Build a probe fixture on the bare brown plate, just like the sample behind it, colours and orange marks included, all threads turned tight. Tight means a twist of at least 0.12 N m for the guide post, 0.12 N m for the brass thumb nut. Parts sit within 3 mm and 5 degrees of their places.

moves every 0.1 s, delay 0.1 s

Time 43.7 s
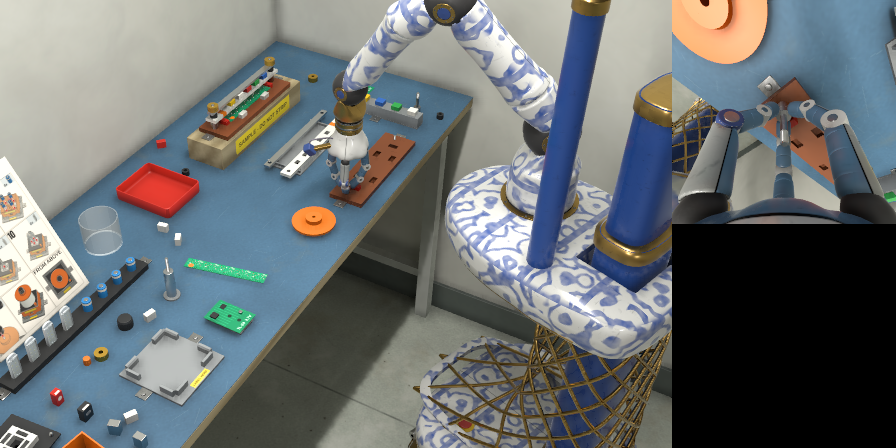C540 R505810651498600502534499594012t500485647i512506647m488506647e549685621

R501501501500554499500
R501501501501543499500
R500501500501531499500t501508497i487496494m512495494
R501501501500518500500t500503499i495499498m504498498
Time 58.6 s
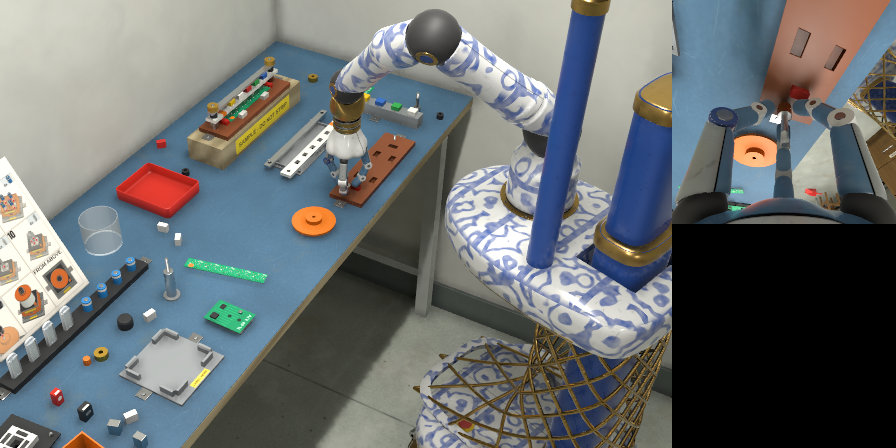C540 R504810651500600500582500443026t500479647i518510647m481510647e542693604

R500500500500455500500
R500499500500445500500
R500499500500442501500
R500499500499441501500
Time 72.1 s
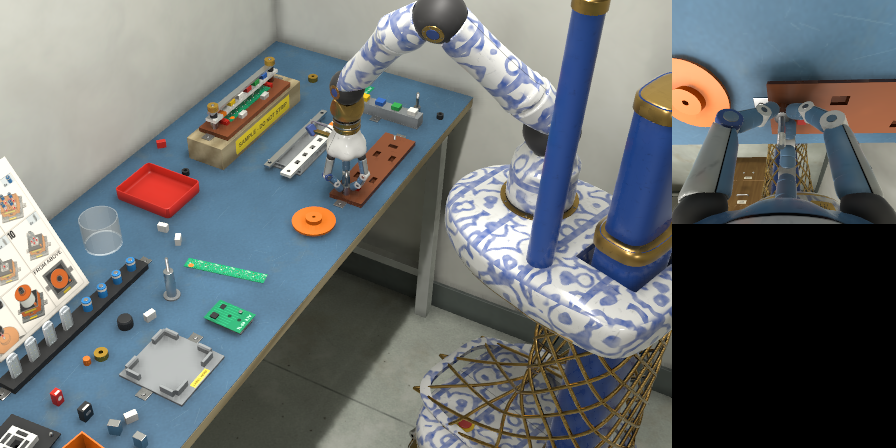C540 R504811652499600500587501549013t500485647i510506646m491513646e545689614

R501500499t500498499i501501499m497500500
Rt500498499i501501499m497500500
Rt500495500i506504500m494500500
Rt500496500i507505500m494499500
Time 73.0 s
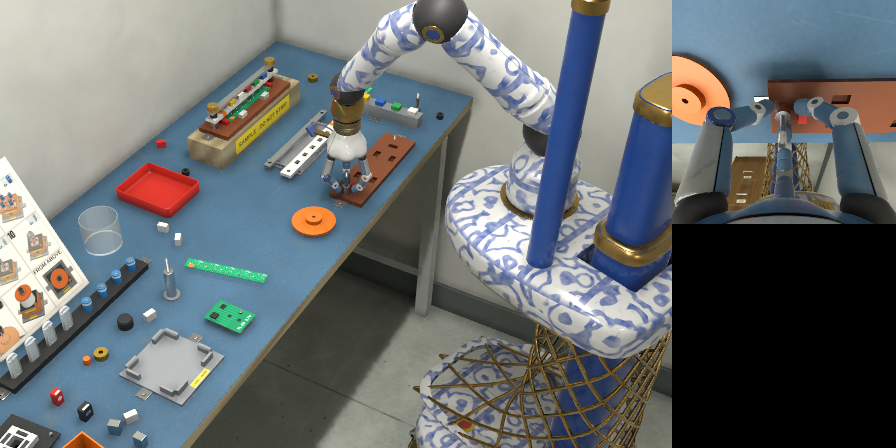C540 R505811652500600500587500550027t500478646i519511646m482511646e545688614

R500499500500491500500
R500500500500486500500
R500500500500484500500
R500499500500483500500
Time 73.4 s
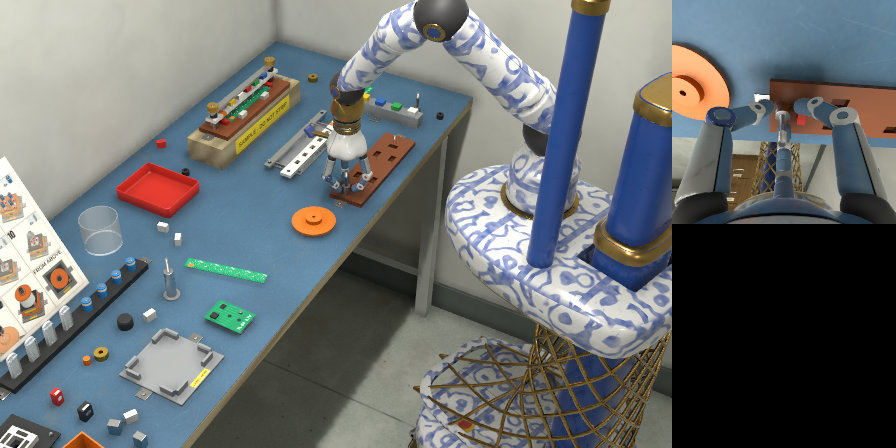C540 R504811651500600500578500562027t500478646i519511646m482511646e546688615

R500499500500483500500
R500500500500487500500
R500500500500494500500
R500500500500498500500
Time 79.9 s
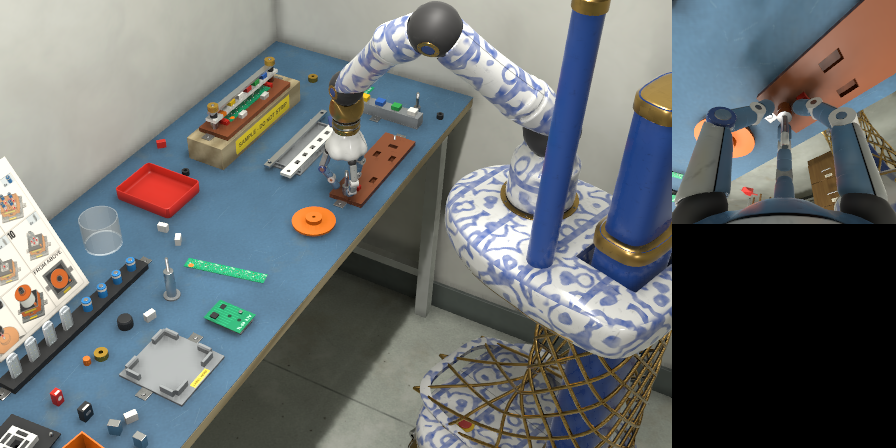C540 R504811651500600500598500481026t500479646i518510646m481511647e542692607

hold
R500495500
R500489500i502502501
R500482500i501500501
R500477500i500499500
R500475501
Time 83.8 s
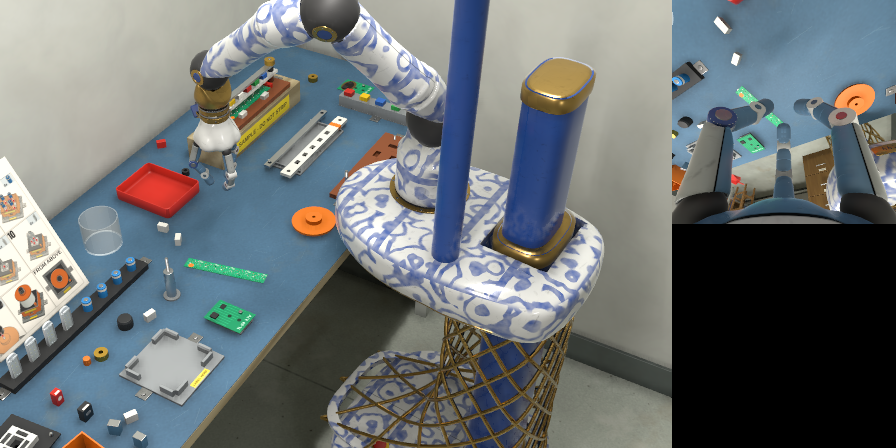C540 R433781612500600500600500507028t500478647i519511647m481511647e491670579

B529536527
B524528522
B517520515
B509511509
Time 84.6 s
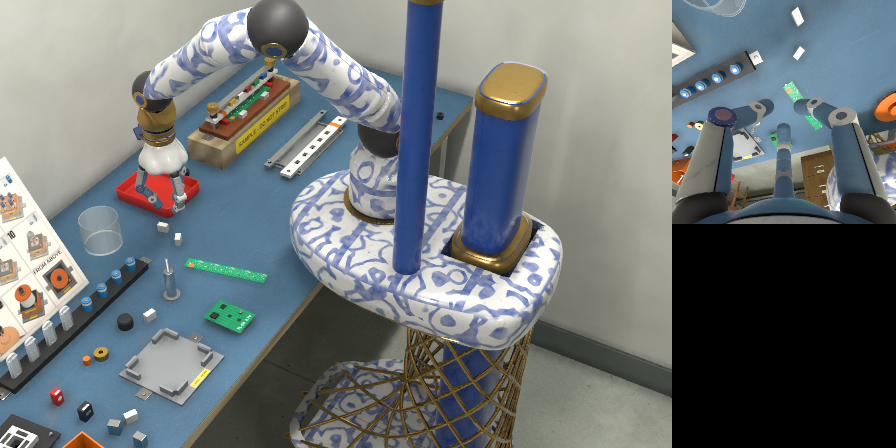C540 R416780598500600500599500514028t500478647i519511647m481511647e475670569

hold
hold
R500500509500494500500
R499502517500487500500
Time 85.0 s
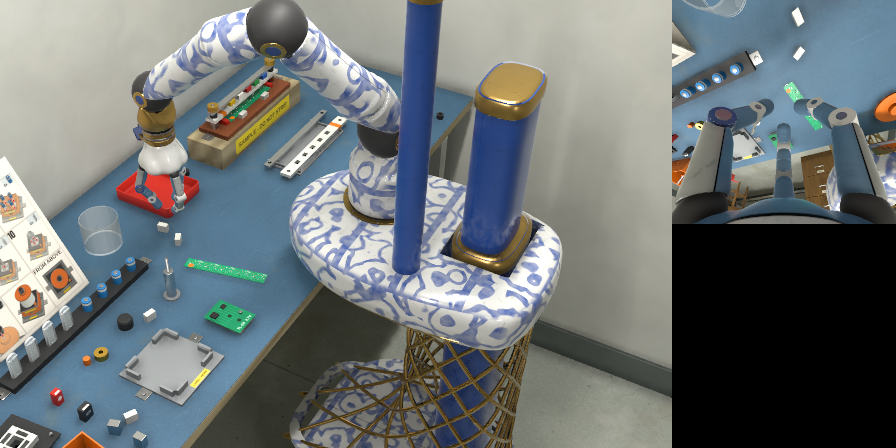C540 R416780599500600500598500517028t500478647i519511647m481511647e475670570

R499510523500483500500
R499520524500482500500
R499528519500485501500
R500533514500489501500
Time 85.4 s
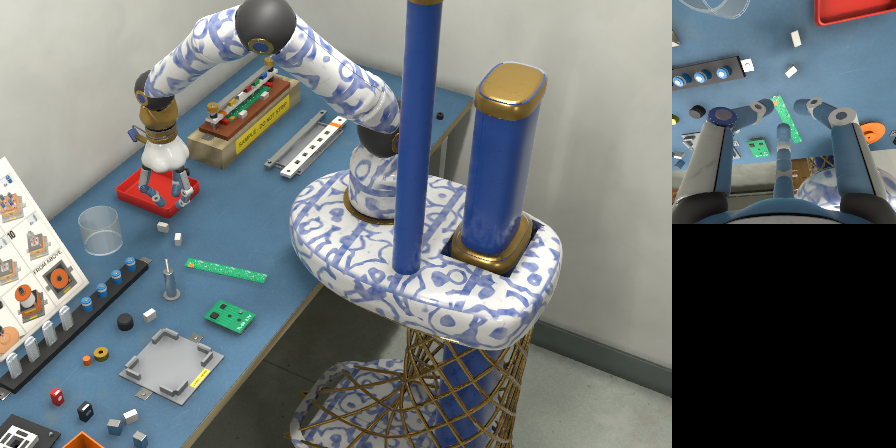C540 R416788609500600500591500540028t500478647i519511647m481511647e469673576

R500535511500492501500
R500533510500493500500
R500527508500494500500
R500519505500496501500
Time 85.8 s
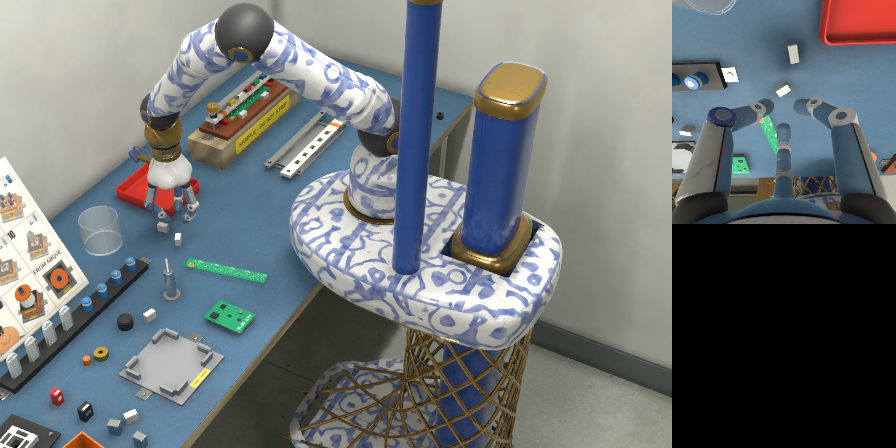C540 R415802613501600500586499550028t500478647i519511647m481511647e460680581

R500510503500498501500
hold
hold
hold
hold
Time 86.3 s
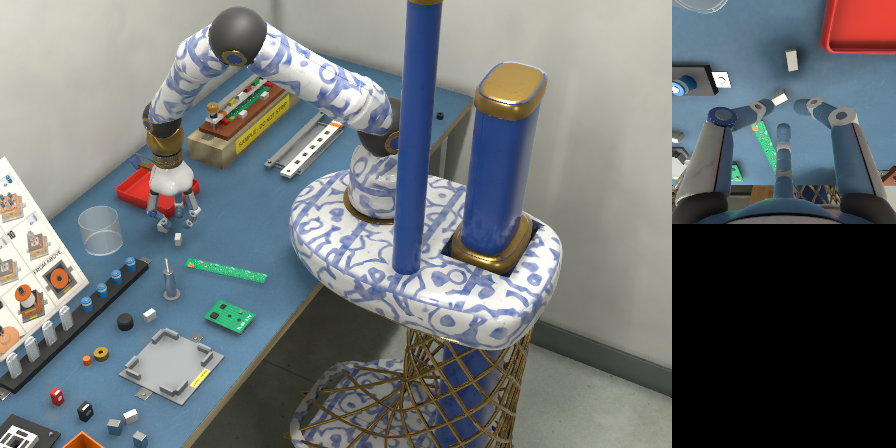C540 R415805614500600500586500552028t500478647i519511647m481511647e459681582

hold
hold
R500499499
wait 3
R499504501500499500500
R498508501
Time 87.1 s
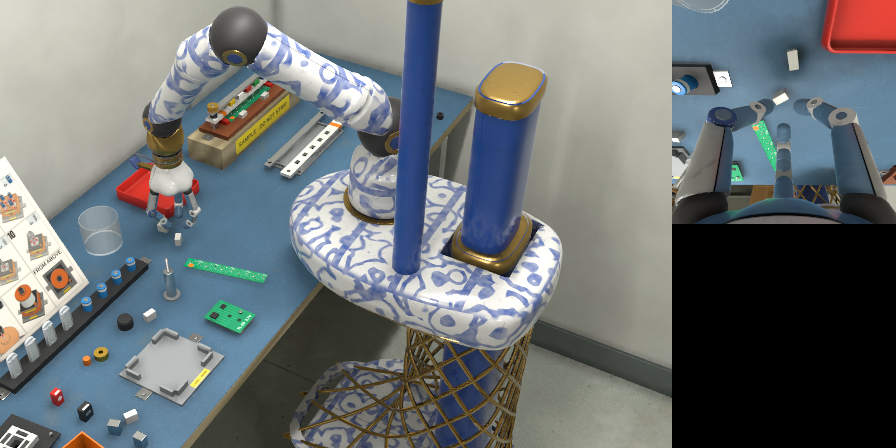C540 R415804613500600500586500552028t500478647i519511647m481511647e459682582

R498512500
R498515500500499500500
R499516501
R499515501
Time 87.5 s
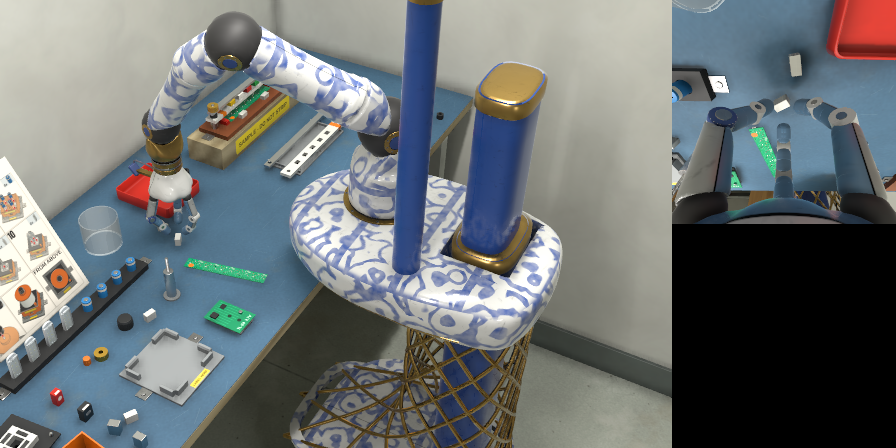C540 R414810614500600500585500553028t500478647i519511647m481511647e456686583

R499511500
R500507500
hold
hold
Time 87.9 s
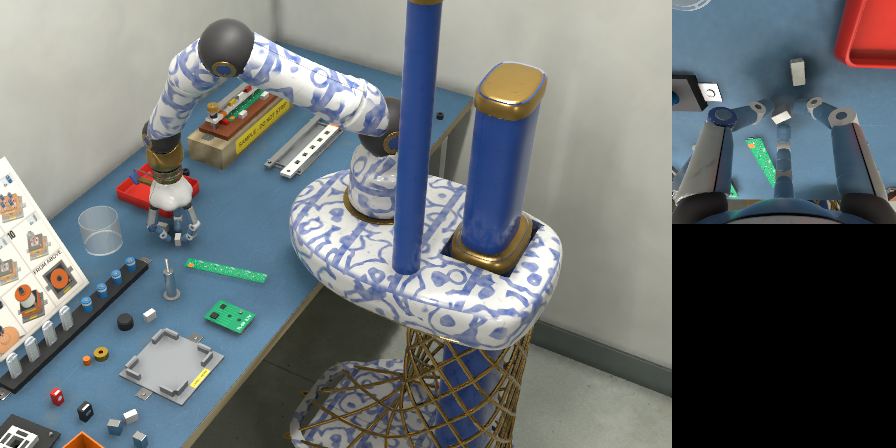C540 R414815614500600500585500553028t500478647i519511647m481511647e454688584

hold
Rt500506500i495497500m505498500
hold
Rt500506500i495497500m505497500
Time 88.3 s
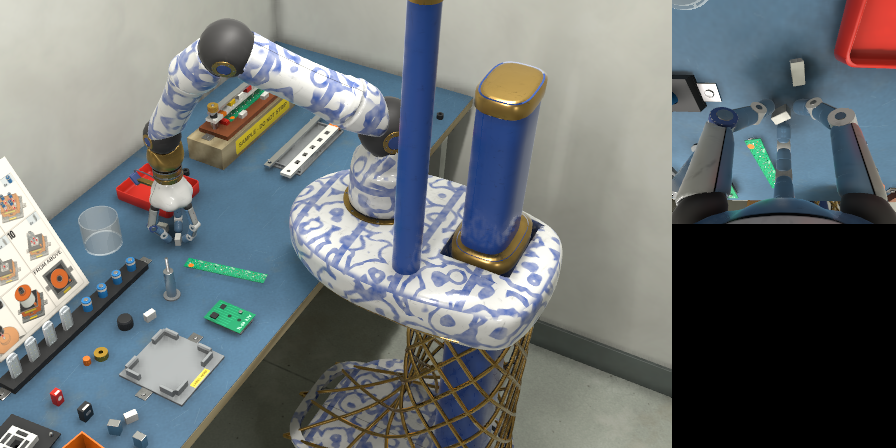C540 R414814614500600500585500553021t500482647i516509647m483510647e454688584

Rt500506500i495497500m505497500
Rt500506500i495497500m505497500
Rt500506500i495497500m505497500
Rt500503499i498499499m503498499
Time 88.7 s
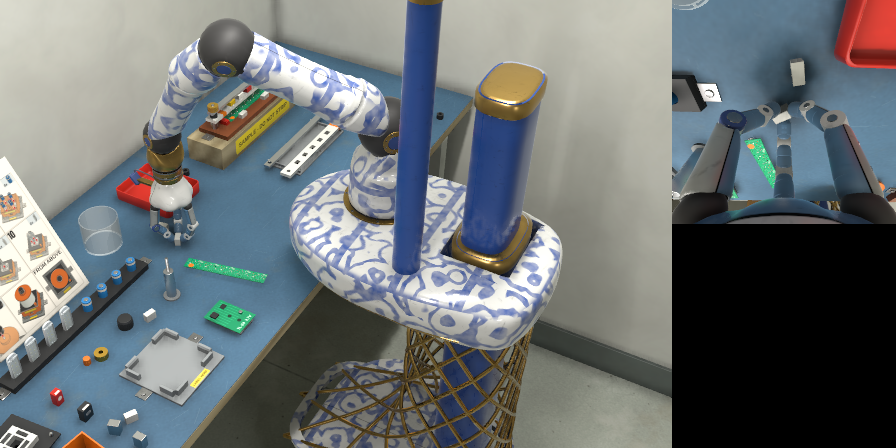C540 R414814614500600500585500553012t500487648i512507648m487508648e454687584

Rt500506496i493496495m508495495
Rt500510494i488493492m513492492
Rt500513493i485491491m515490490
Rt500512494i487492492
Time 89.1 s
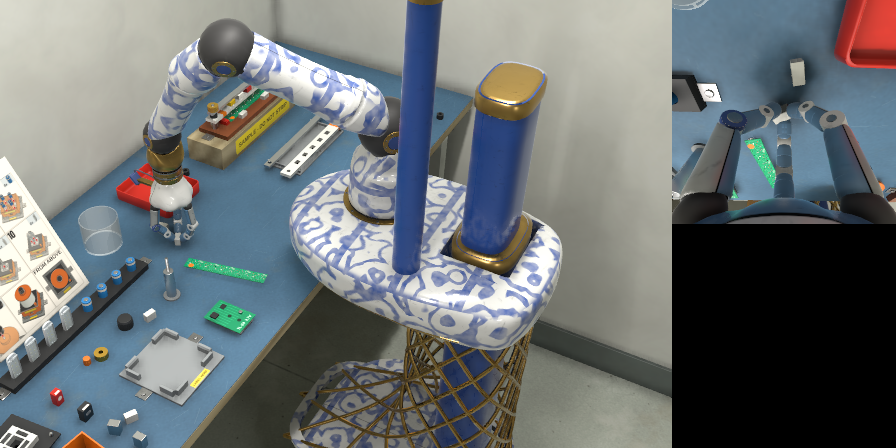C540 R414814614500600500585500553010t500488647i510506646m488507647e454688584

hold
hold
R502494501i487493493m514491492
R506487503500501500500
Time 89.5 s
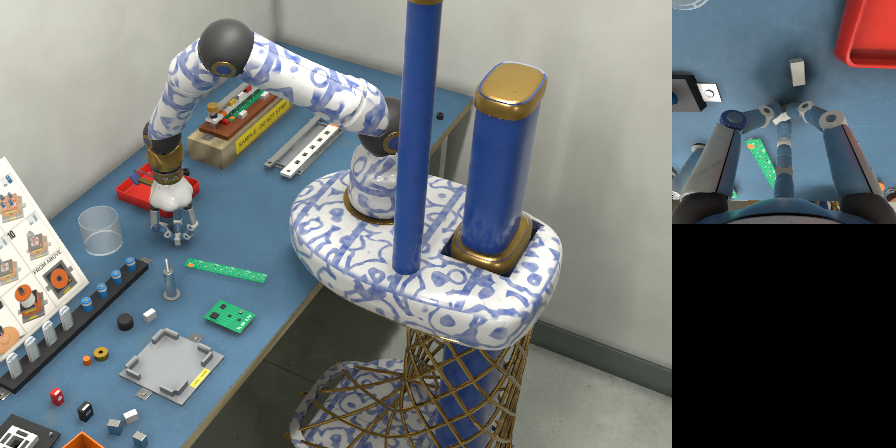C540 R414814614500600500585500553009t500488647i510506646m488507647e454687584

R518481509500503500500
R529478516500505500500
R538481522499506500500
R543487524499506500500
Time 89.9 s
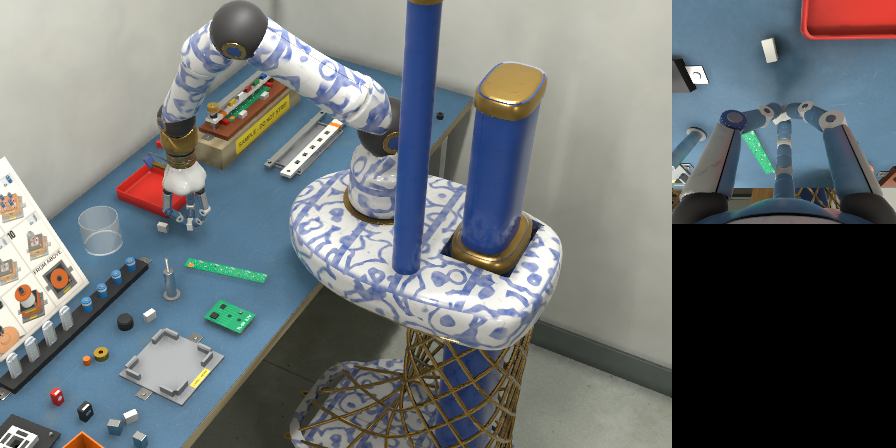C540 R423806619499600500587501549009t500488647i510506646m488507647e459680585

R545494525500507500500
R546498525500507499500
R547500525499507499500
R547500526499507499500m513490491
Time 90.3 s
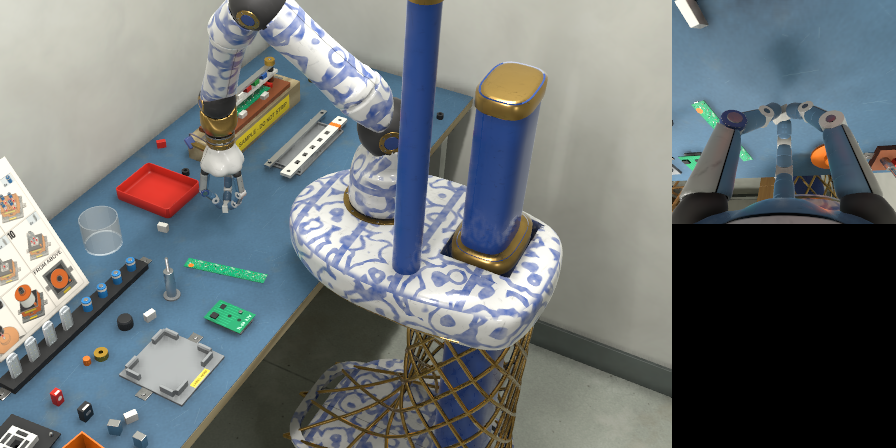C540 R445804631499600499592502539009t500488647i510506646m488507647e468671598

R545500526500507499500
R545500527500507500500
R544500529500508500500
R542500532499508499500
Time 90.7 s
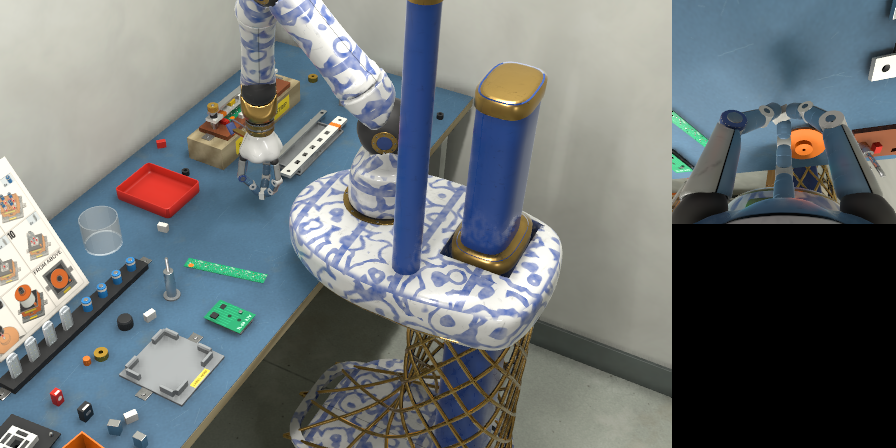C540 R464804643498600498596502528009t500488647i510506646m488507647e475667612

R540500532499507499500
R541500532500507499500
R543500530500507500500
R544500528500507500500
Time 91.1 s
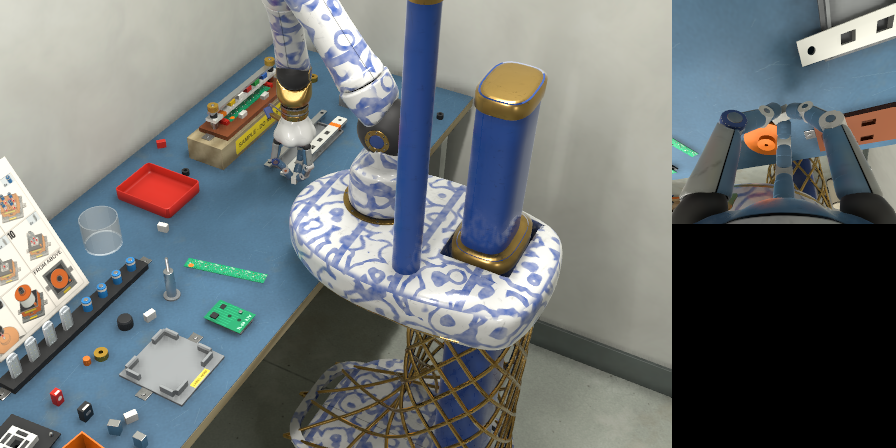C540 R481804657498600497598502518009t500488647i510506646m488507646e481667624

R546500525500507500500
R547502522500507499500
R546506517500506499500e515507526
R543509514500506499500
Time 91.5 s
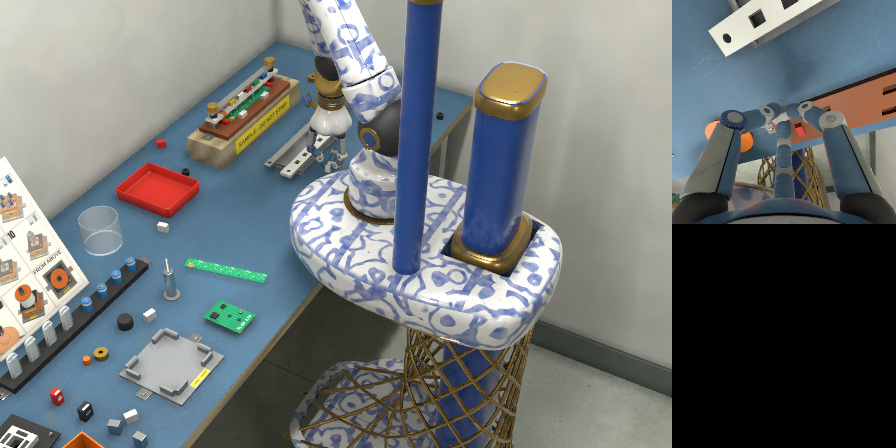C540 R498805666498600497600502509009t500488647i510506646m488507646e487668633

R534510510500505500500
R524510506500504500500
R512506502
R503502500
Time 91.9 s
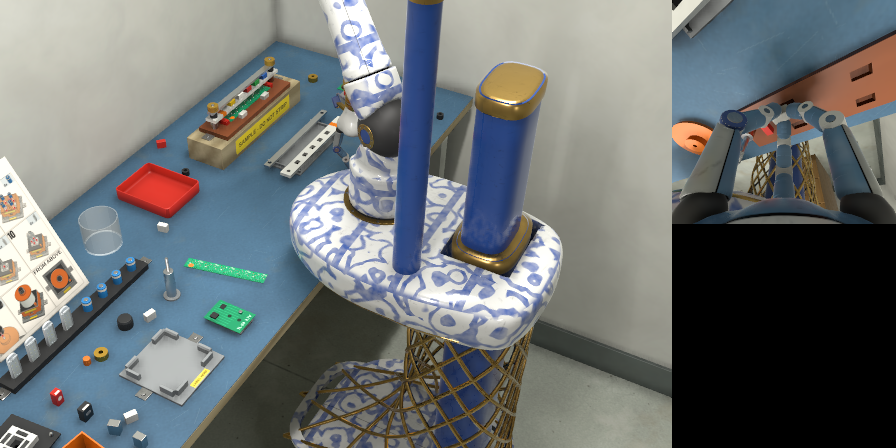C540 R511809670498600496600502503009t500488647i510506646m488507646e494672644

hold
hold
R501501501
R502502502
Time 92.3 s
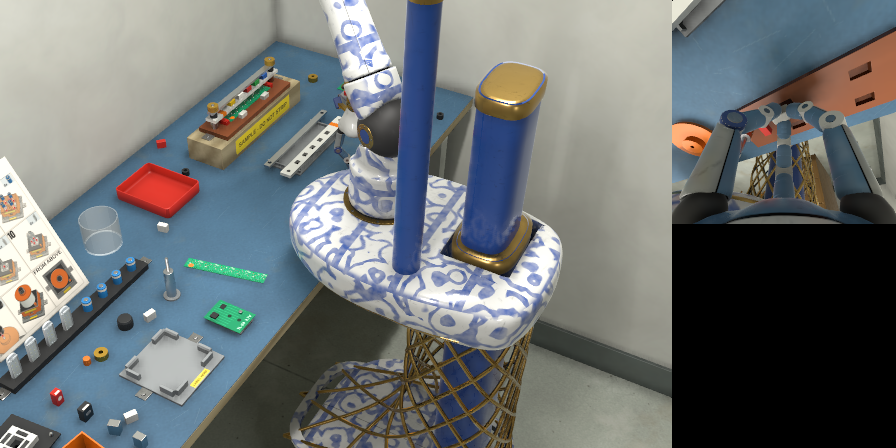C540 R512809670498600497600502503009t500488647i510506646m488507646e494672645

R502504502
R502505502
R501506501i488494493m513489492
R500506500
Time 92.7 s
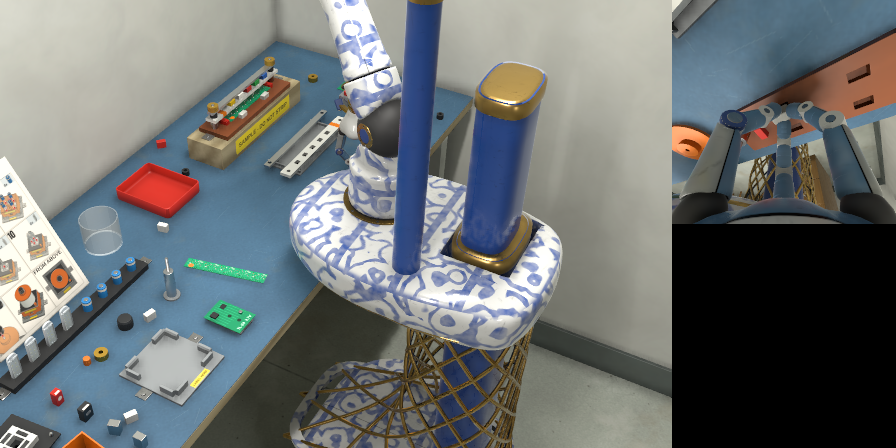C540 R512811671498600497600502503009t500488647i510506646m488507647e495674647

R500504500501500500500
R500502500
R500501500
hold
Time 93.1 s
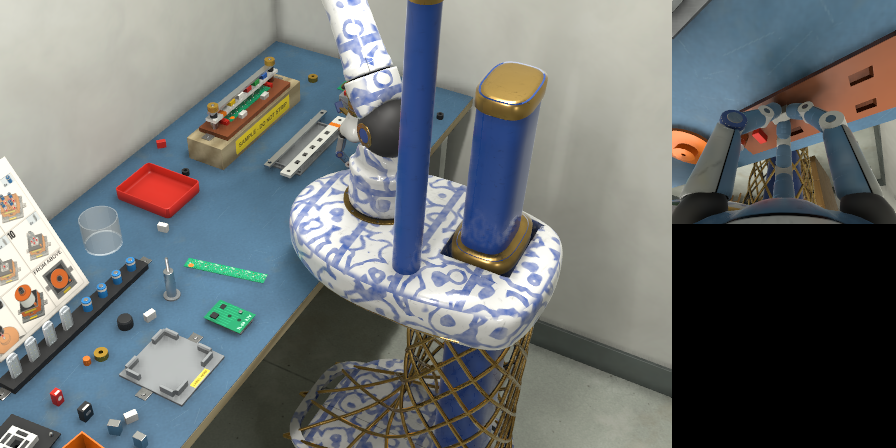C540 R512813671498600497600502503009t500488647i510506646m488507647e496674648

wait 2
Rt500506497i494497497m507494496
Rt500501500i499500500m501500500
Rt500499500i501500500m499500500
Rt500498500i501501500m499501500
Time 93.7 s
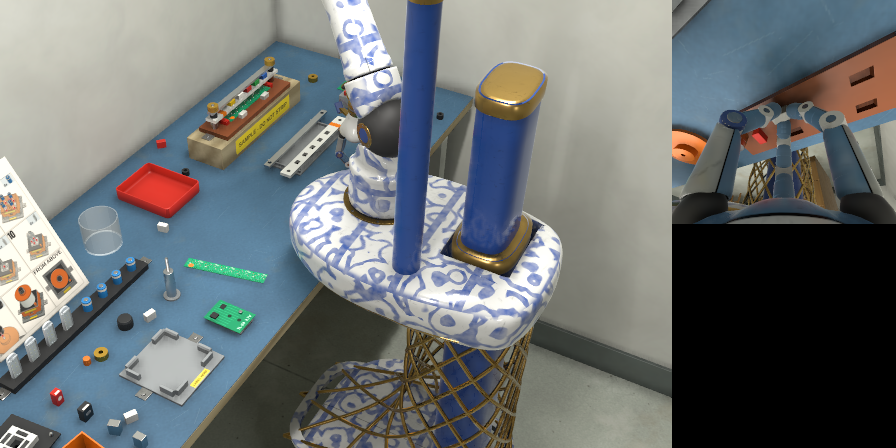C540 R512813671498600497600502503011t500487647i510506647m487508647e496674648

Rt500498499i502501499m498501499
Rt500498499i502501499m498501499
Rt500493500i507504500m494503500
Rt500494500m495503500
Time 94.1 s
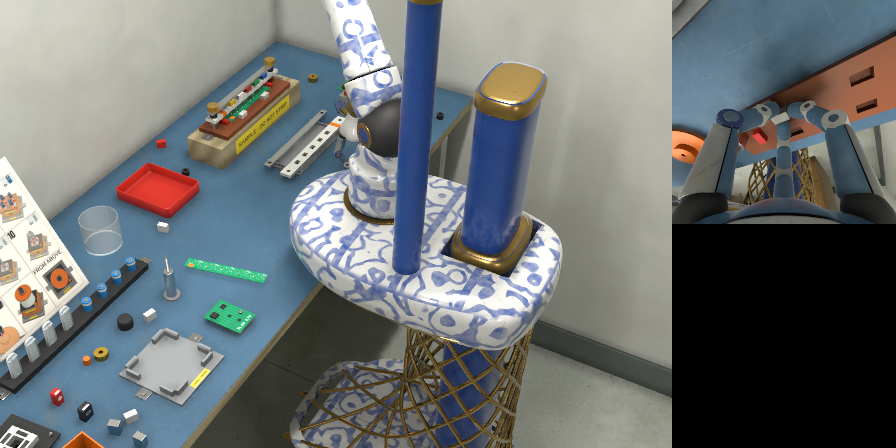C540 R512813671498600497600502503016t500484647i512507646m485509646e496674648

Rm497502500
hold
hold
hold
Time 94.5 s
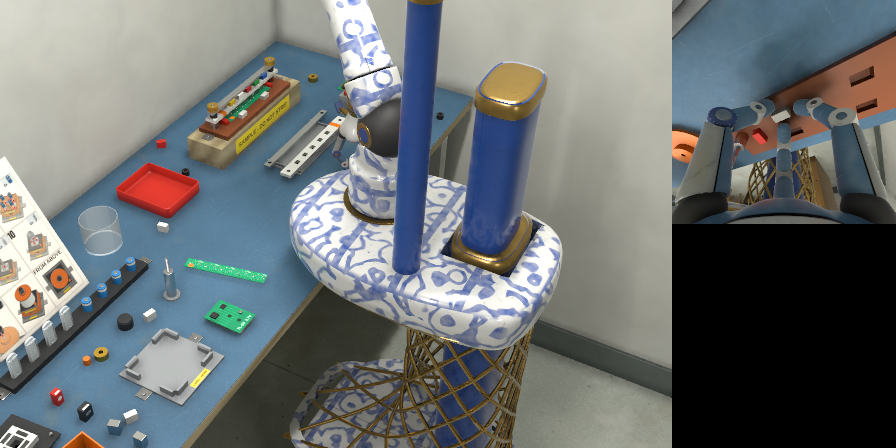C540 R512813671498600497600502503027t500479647i518511646m481511647e496674648

R499494500
R497487499500499500500t500499500i501500500
R488477497500494500500
R477471494500488500500
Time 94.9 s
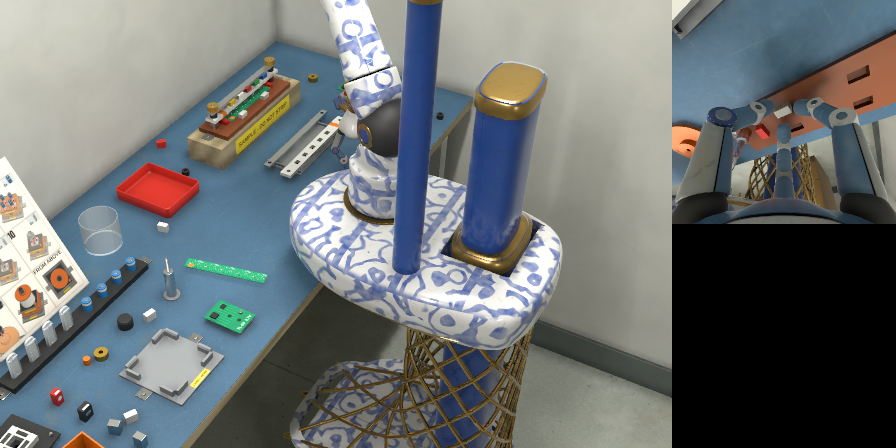C540 R510807670498600498600502506028t500478647i519511646m481511647e494671642

R466471490500484500500
R458475486500481500500
R453483482500480500500
R452490478500481500500
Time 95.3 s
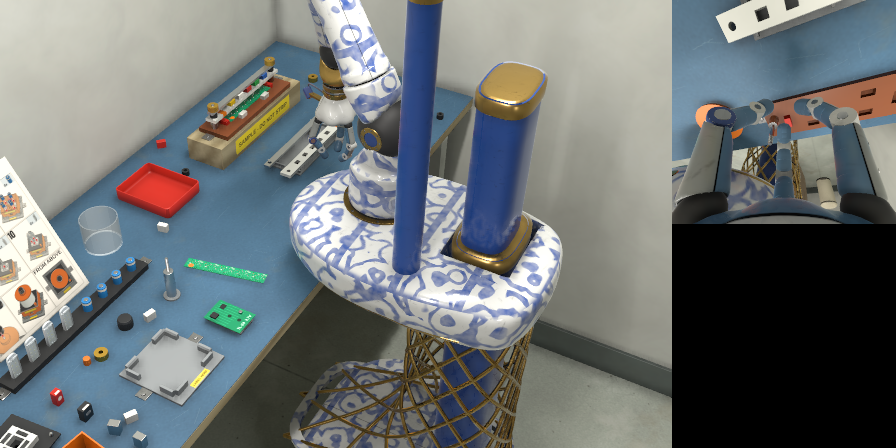C540 R496797665498600498596502529028t500478647i519511647m481511647e490665629

R453496473500483501500
R456499469500483501500
R460499465500484501500
R462499462500485501500
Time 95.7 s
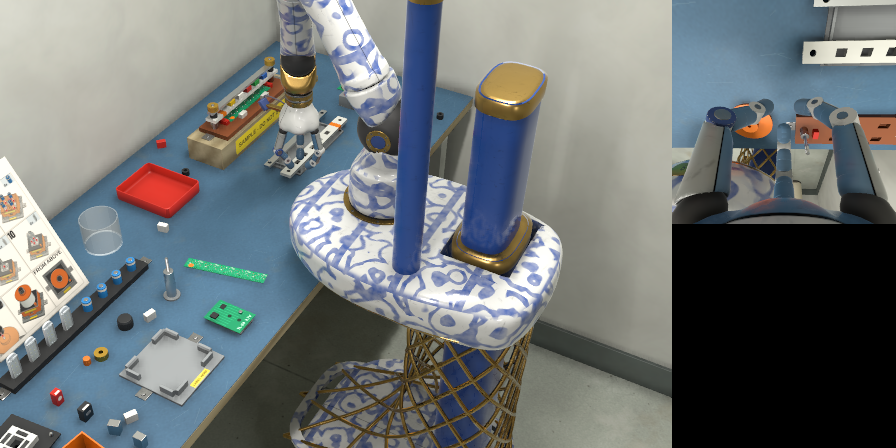C540 R475796651499600498584502554028t500478647i519511647m481511647e485662614

R466500458500486500500
R468500456500487500500
R469499455500487501500
R470499455499487501500
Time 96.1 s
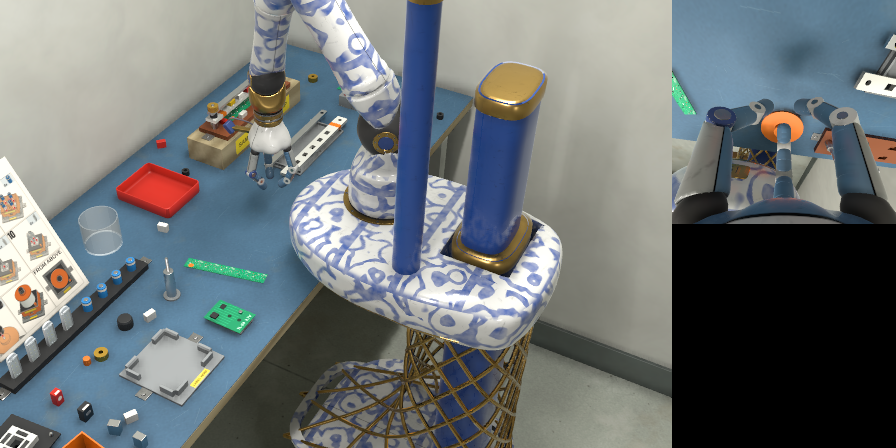C540 R462796635499600499573501568028t500478647i519511647m481511647e483661605

R473500453499486501500
R476500451500485501500
R482499449500484501500
R487499448500484500500
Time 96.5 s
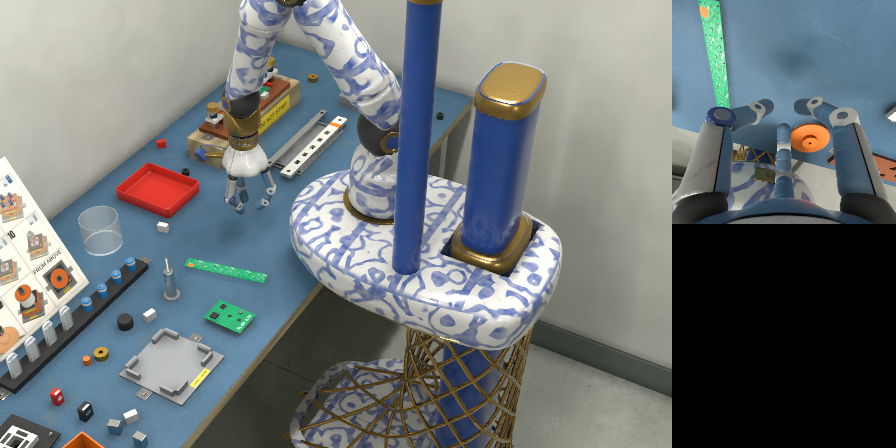C540 R451796611499600499554501584028t500478647i519511647m481511647e483661591

R492499448500484500500
R494500447499483500500
R494500446499483501500
R492500447499482501500
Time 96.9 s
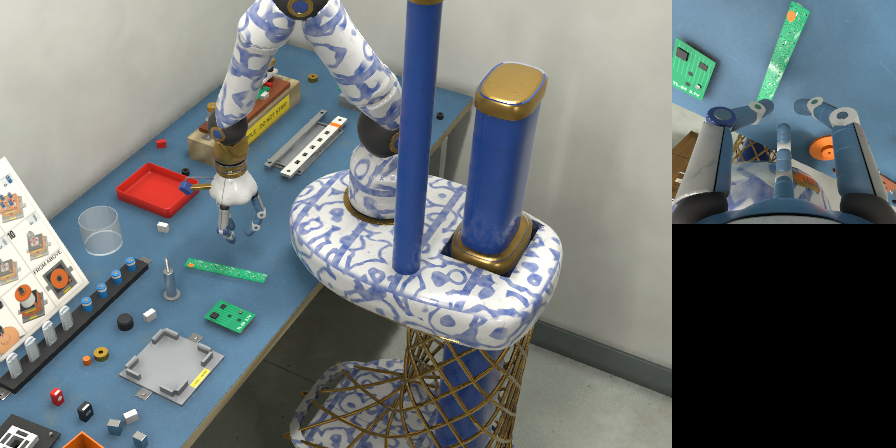C540 R448796588499600499532501595028t500478647i519511647m481511647e485661580

R487499448500482500500
R483499449500481500500
R479500449499481500500
R477500450499481500500
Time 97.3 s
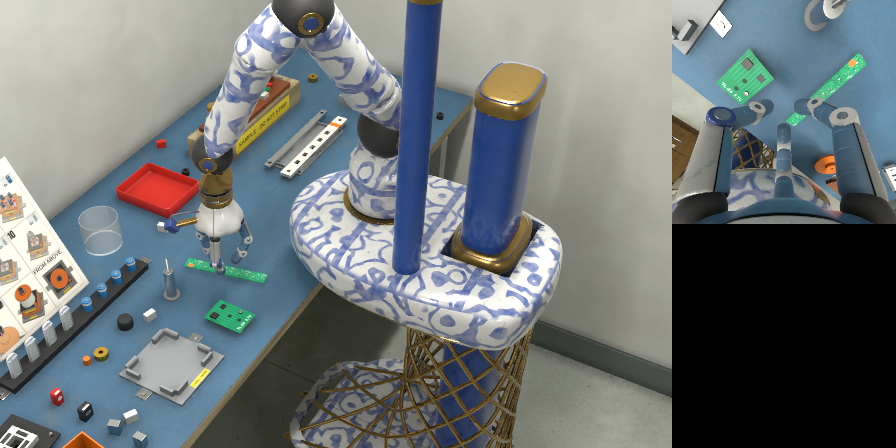C540 R443796569499600500509501600028t500478647i519511647m481511647e486663572

R477500452500480500500
R476499451499479501500
R476499450499479501500
R476500452499479500500
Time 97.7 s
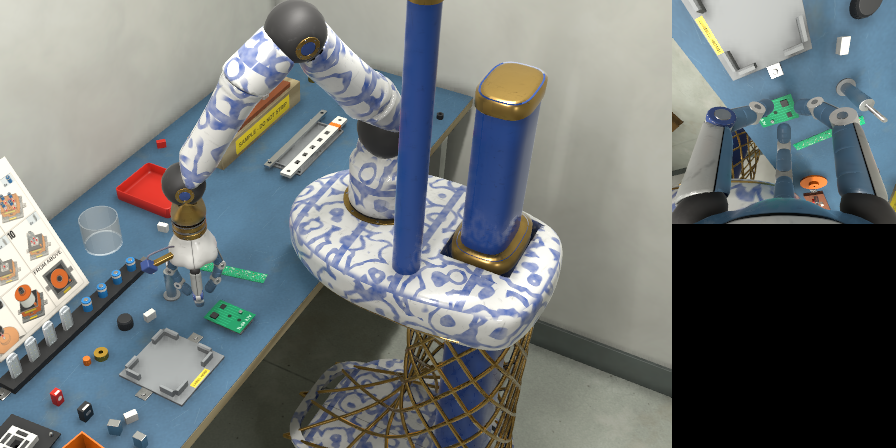C540 R432796545500600500475500597028t500478647i519511647m481511647e482670560

R476500451500479500500
R476500451499478501500
R476500451499477501500e489523480
R475501451499477500500
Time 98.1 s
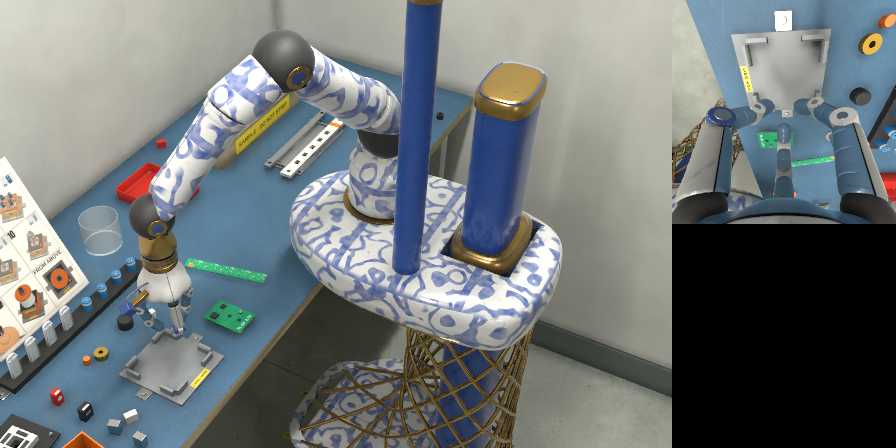C540 R423796524500600500445500584028t500478647i519511647m481511647e477679552

R476503452499477500500
R476506454499478501500
R478512458499479501500
R480518461499481501500
